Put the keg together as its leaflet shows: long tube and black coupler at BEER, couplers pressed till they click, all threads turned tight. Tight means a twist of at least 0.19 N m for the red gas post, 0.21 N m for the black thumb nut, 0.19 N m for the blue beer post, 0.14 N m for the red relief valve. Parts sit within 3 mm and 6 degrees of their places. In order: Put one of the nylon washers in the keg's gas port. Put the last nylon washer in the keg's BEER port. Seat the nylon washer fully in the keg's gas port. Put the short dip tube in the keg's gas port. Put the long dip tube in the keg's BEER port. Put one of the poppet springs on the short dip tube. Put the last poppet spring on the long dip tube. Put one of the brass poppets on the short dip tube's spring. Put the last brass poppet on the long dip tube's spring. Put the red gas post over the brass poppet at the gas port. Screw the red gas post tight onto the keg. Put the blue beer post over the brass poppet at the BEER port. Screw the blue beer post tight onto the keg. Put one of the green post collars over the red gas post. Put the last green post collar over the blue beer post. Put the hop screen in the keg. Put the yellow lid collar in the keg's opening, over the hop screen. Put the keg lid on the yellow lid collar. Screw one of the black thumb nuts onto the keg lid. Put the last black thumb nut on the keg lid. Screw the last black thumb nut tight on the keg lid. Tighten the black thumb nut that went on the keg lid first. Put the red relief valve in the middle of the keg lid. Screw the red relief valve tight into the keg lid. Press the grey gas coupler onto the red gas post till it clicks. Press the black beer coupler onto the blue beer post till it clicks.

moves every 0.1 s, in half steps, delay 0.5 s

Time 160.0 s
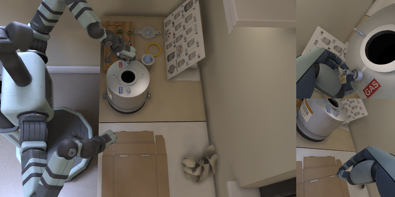C566 R482804333500600500574500567000t513537604i514546605m505537557r492535550e429775266 L503812437499600504400499496004t515474591i516452591m505463556r492465549e432742478

hold
hold
L498500502
hold
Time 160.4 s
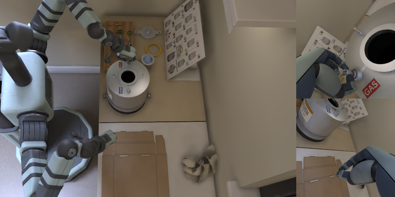C566 R482804333500600500574500567000t513537604i514546605m505537557r492535550e429775266 L503813437499600504400499496004t515474591i516452591m505463556r492465549e432743478

hold
Lt500498499i500501499
Lt500499500i500500501
L498498500500498500500t500501500i500499500
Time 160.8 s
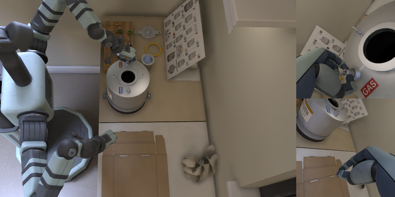C566 R482804333500600500574500567000t513537604i514546605m505537557r492535550e429775266 L503814437499600504400499496004t515474591i516452591m505463556r492465549e432743478

hold
L498500500500498500500t500502500i500499499
L496498501t500502500i500499500
L496484503500498500500t500505500i500495500
L497474505t500505500i499492500m500501503r500501503
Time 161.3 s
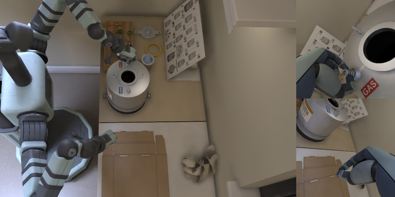C566 R482804333500600500574500567000t513537604i514546605m505537557r492535550e429775266 L503814437498600504400499496005t515474591i516451592m505463556r492465549e432743478

L496486521500502500500t500502500m500501504r500501504
L497506544498508498500i499496500m500500505r500501505
L497530564498516498500m500500504
L497548576498524500500r500500502
